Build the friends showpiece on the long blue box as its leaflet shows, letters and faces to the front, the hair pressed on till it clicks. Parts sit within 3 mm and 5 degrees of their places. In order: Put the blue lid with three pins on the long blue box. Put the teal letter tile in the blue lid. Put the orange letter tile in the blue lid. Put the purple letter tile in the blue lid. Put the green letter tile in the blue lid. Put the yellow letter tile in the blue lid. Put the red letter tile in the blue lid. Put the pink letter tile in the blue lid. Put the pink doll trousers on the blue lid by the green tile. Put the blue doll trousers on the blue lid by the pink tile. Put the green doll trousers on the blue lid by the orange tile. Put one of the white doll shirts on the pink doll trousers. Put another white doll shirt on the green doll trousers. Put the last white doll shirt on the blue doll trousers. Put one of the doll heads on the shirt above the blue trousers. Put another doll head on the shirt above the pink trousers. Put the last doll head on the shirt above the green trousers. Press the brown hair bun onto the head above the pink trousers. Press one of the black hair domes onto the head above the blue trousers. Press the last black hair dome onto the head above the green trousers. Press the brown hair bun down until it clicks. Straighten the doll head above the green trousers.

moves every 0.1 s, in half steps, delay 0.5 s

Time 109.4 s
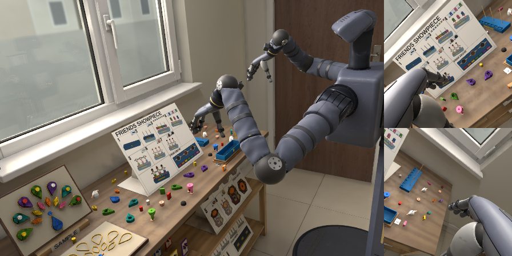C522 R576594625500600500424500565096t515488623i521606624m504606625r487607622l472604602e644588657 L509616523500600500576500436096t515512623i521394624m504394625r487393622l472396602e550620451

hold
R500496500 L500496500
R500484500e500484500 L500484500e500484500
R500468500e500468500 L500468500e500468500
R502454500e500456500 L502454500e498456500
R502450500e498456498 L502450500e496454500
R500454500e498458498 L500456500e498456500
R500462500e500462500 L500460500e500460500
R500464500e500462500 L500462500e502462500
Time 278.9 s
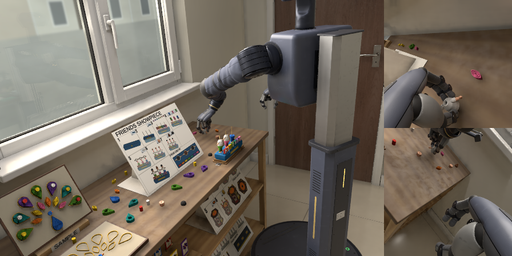C522 R601649679500600500403500522037t515521624i524573625m506573625r490540566l479540559e698578653 L503670661500600500592500539019t515470624i524437625m507436625r490459558l479459553e514592598

L549450439505550514500t501488497i499504499m499507498
L552444429506556504500t501487497i499505499
L550438423504558496500e431452448
L551436415499556488500i499506499m500508497e435448444
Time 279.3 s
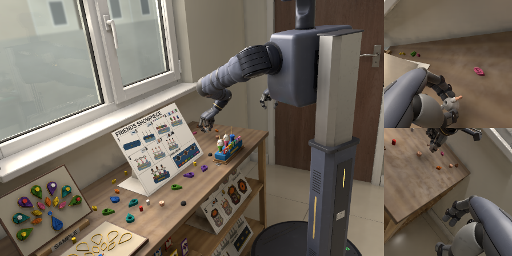C522 R601649679500600500403500522037t515521624i524573625m506573625r490540566l479540559e698578653 L508667657491600502596508526019t515470624i524437625m507436625r490459556l478458551e510590596

L551438409491552483500e443450443
L553444405485542485500t501490497i500505499m500507497e459460454
L553450407480532491500t500491498i500504499m500506498e477470475
L549462417482522497500t500493498i500503499m500505498
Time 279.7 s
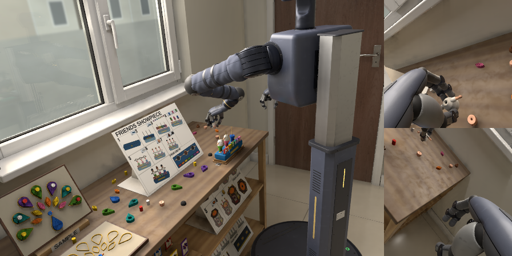C522 R601649679500600500403500522037t515521624i524573625m506573625r490540566l479540559e698578653 L519655644486598511598515489018t516470624i523437625m506436626r490457556l478458551e497584587

L540476434484514501500t500494498
L524506459490508501500t500495499i500502500m500504499r500500501
L511526481494504502500i500501500m500503499l501501501
L504522494t500493498i499502499m500504498
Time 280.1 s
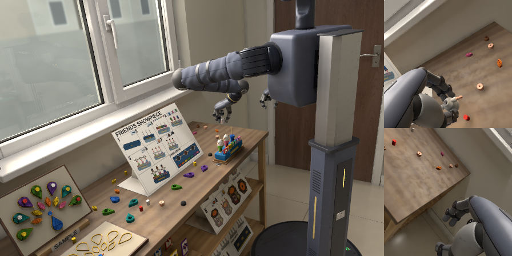C522 R601649679500600500403500522037t515521624i524573625m506573625r490540566l479540559e698578653 L530642624499600508589504455018t516470624i524437625m506436625r490457556l478458551e485574576

Lt500494498m500504498
Lt500495499i500501500m500503499r500500501l500500501
L500500500t501493499i500502500m500504499
Lt501488497i500505499m499506498
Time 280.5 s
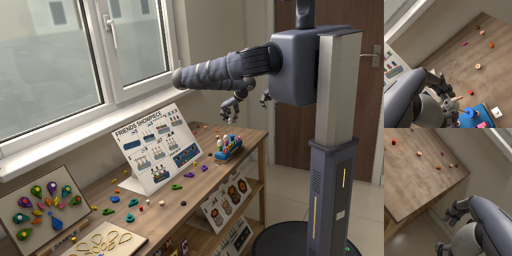C522 R601649679500600500403500522037t515521624i524573625m506573625r490540566l479540559e698578653 L538640612499600499585500447019t515471624i524437625m506436626r490457556l478458551e485574575

L500506500502498500500i499505498m499507497r500500499l500500499
L502512500t501490497
L502520500t500493498i499503499m500505498
L500530500500500502500t500496499i500501500m500504499l501500500e504510504
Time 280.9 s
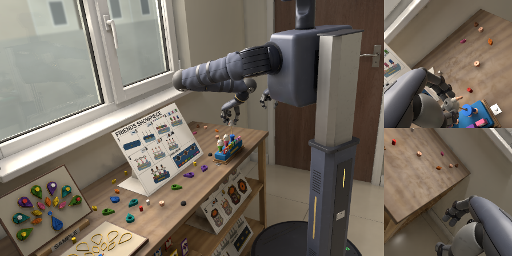C522 R601649679500600500403500522037t515521624i524573625m506573625r490540566l479540559e698578653 L538642612499600498585500447020t515471624i524437625m507436625r490458557l478459552e485575576

L500544498t500495499r500500501l501500501e508518504
L500554500i500502500e510524503
L500546500
L500530498
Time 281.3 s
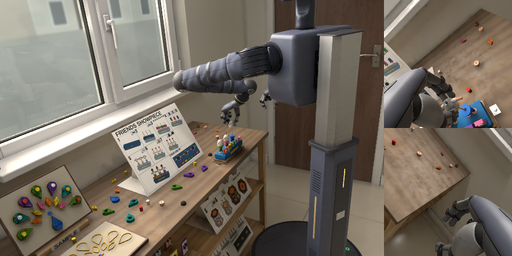C522 R601649679500600500403500522037t515521624i524573625m506573625r490540566l479540559e698578653 L538643612499600499585501447017t516470624i524438625m506437625r490458557l478459552e486576576

L500514498t500496499i500501500r500500501l500501501
Lm500503499r500501502l500501502
L500504500
Lt499497499
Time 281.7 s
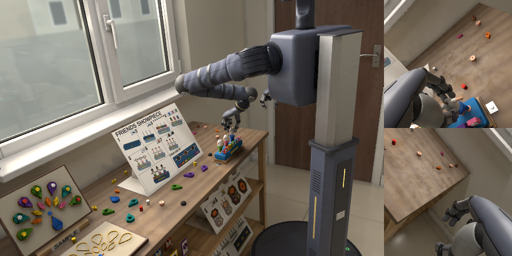C522 R601649679500600500403500522037t515521624i524573625m506573625r490540566l479540559e698578653 L538653612498600499585501447018t516470624i524438625m506437625r490458558l478459552e488580576

Lt500498500i500501500m500502500
Lt500499500i499500500m500501500
Lt500501500i500499500m500499500r500500499l500500499
Lt500502500i500497500m500498500
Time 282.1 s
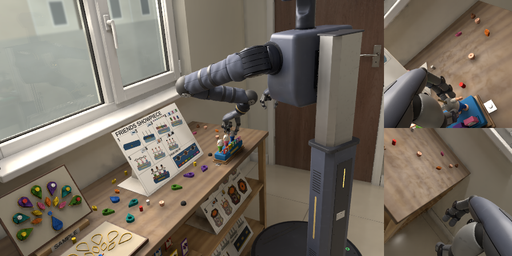C522 R601649679500600500403500522037t515521624i524573625m506573625r490540566l479540559e698578653 L538656612498600499585501447018t516471624i524438625m506437625r490458559l478460554e488582576

Lt500503500i500496500m500496500
Lt500504500i500494500m500495500r500500501l500500501
Lt500507500i500491500m500492500r500500502
Lt500505500i500493500
Lr500500502l501500502
Lr500500502
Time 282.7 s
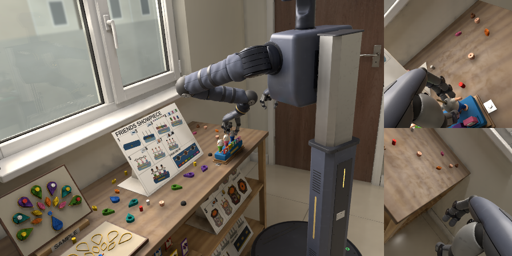C522 R601649679500600500403500522037t515521624i524573625m506573625r490540566l479540559e698578653 L538656612498600499585501447022t516473624i524436626m506435626r490459559l478460554e488583576

L500494500r500500502
L500474500r500500502l500500502
L500452500r500500502
L498434502r500500502l500500502e488464501
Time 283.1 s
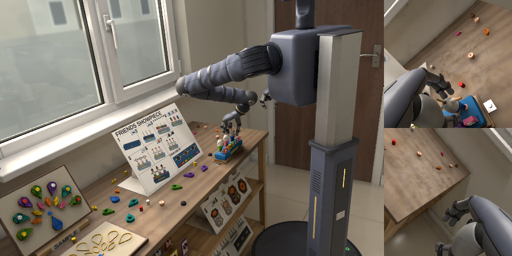C522 R601649679500600500403500522037t515521624i524573625m506573625r490540566l479540559e698578653 L538656612498600499585501447036t515479624i524428626m506428626r490459561l478460554e488583576

L493430512498498498500e484454501
L484444539494498492500r500501501e484454495
L474466567491498487500r500501501l500501501e484462491
L465492590491500485500e492470498
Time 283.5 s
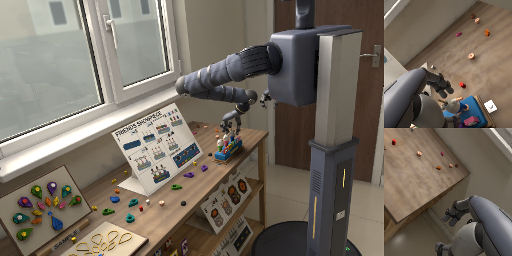C522 R601649679500600500403500522037t515521624i524573625m506573625r490540566l479540559e698578653 L538654612498600499585501447038t515480624i524426626m506427626r490459563l478460556e488582576

L462514604493504488500r500500501e502484508
L460526608494508492500l501500501e511498519
L458534606496510494500e517504525
L456538602498512498500e520508529
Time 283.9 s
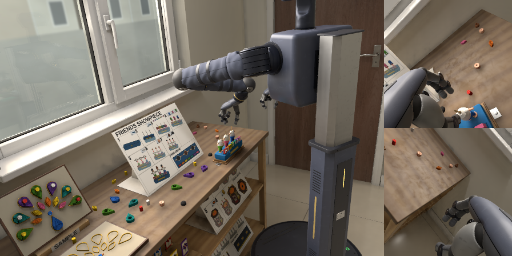C522 R601649679500600500403500522037t515521624i524573625m506573625r490540566l479540559e698578653 L537641615501600498585498448038t515480624i524426626m506427626r490459565l478460558e485573576

L454540600502514500500e524514531
L455544598504514502500e528522532
L453544598506514502500e532522534
L453546596508516504500e536524534
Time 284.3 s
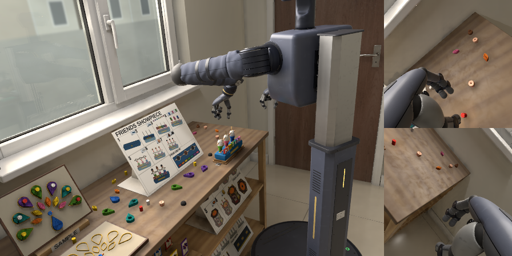C522 R601649679500600500403500523037t515521624i524573625m506573625r490540566l479540559e698578653 L529642636509599491584487447038t515480624i524426626m506427626r490460566l478461559e485569577

L453546594510518507500e542528536
L455548592512520509500e548534537
L457546584513522511500e550534535
L468540566512518509500
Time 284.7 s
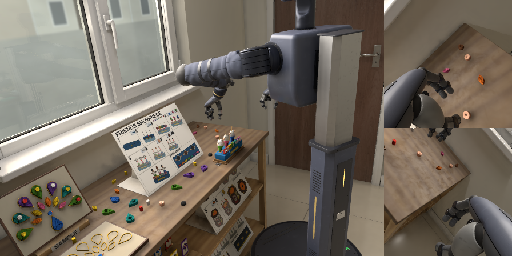C522 R601649679500600500403500522037t515521624i524573625m506573625r490540566l479540559e698578653 L519650657510599489578486439038t515480624i524426626m506427626r490460566l479461560e490572584

L479528545510512507500
L491516522506508504500
L498506506
L500502500502500502500
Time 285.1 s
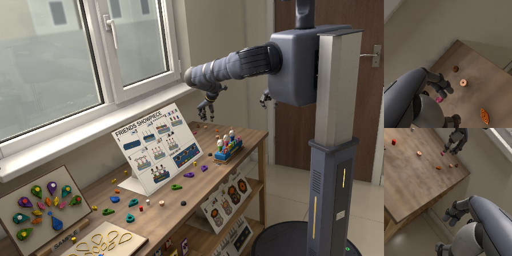C522 R601649679500600500403500522037t515521624i524573625m506573625r490540566l479540559e698578653 L508659678505600494570492429038t515480624i524426626m506426626r490460566l479461560e499577592

hold
hold
L504520504500490500500i500501500m501501500
L510540509500482500500
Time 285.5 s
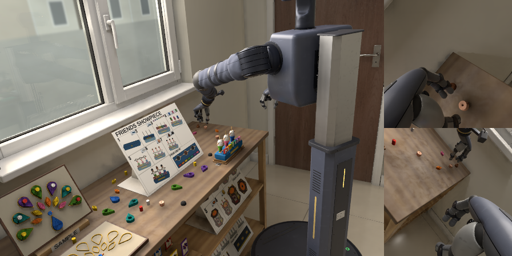C522 R601649679500600500403500522037t515521624i524573625m506573625r490540566l479540559e698578653 L503665689501600499563499422038t515480624i524426626m506426626r490460566l479461560e507583597

L512546507
L504540504500496500500
L500524500
hold
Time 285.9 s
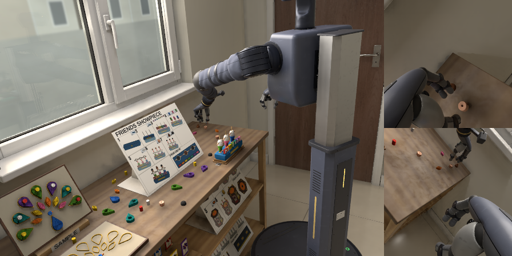C522 R601649679500600500403500522037t515521624i524573625m506573625r490540566l479540559e698578653 L503666689500600500563500422038t515480624i524426626m506426626r490460566l479461560e507583597

hold
hold
L500500500t500496500i500505500m500505500
Lt500488500i500513500m500513500
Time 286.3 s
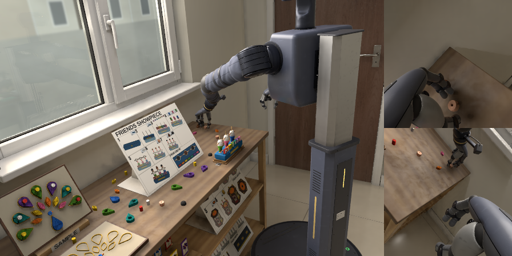C522 R601649679500600500403500522037t515521624i524573625m506573625r490540566l479540559e698578653 L504674690500600499569500427037t515480624i524427626m507427626r490460566l479461560e516589600

hold
Lt499493500i500507500m500506500
Lt500496500i500503500m500502500
Lt500499499i499503499m499502499
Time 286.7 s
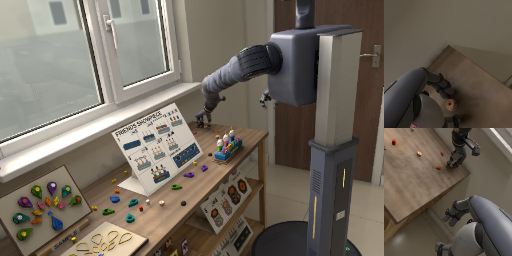C522 R601649679500600500403500522037t515521624i524573625m506573625r490540566l479540559e698578653 L505675690500600500569500427037t515480624i524427626m507427626r490460566l479461560e517590600

Lt501494498i499505498m499505498r500500498l500500498
Lt501489496i499507497m499507497r500500497
L500498500i499505498m500505498l501500497
L500492500t501489497r500500497l501500497
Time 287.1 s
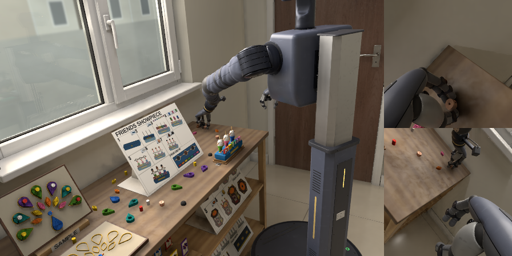C522 R601649679500600500403500522037t515521624i524573625m506573625r490540566l479540559e698578653 L505675690500600500569500427015t515469625i524439626m507439626r490460566l479461560e517590600

L500482500i499504499m500505498r500500497
L498476500r500500497l500500498
L500476500t500493498i500503499m500505498r500500497l500500498
Lt499495498i500502499m500504498l500500498
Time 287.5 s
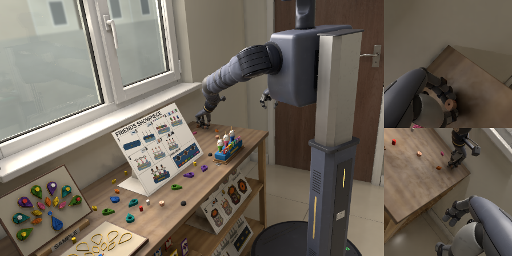C522 R601649679500600500403500522037t515521624i524573625m506573625r490540566l479540559e698578653 L505675690500600500569500427012t515468624i524441625m506441625r490460565l479461558e517590600

L500494500r500499497l500499498
Li499501500l500499498
Lt499493498r500499498l500499498
L502498496500502500500
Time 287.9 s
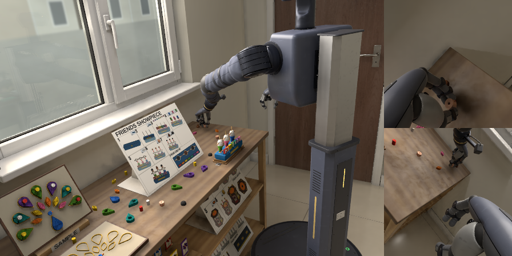C522 R601649679500600500403500522037t515521624i524573625m506573625r490540566l479540559e698578653 L505672690500600500569500427010t516467624i523442625m506441625r490460561l479461555e514588600

L509486482498514496500t499494499r499499498l500499499e463480486
L518470463494528492500e434464468
L528454435491544487500e409452445
L535442416489556487500t500491498i500503499m500506498r500499499
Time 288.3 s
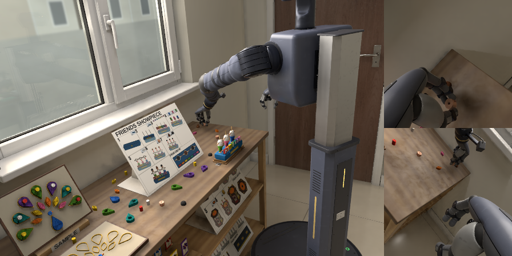C522 R601649679500600500403500522037t515521624i524573625m506573625r490540566l479540559e698578653 L505670690500600500569500427011t516467623i524443624m506441625r490459558l479460553e513587599

L533436404491562489500t500490497i500504499
L532436402493564490500
L532438400494566492500r500499500e434448418
L532440398498566494500t500492498e446448423
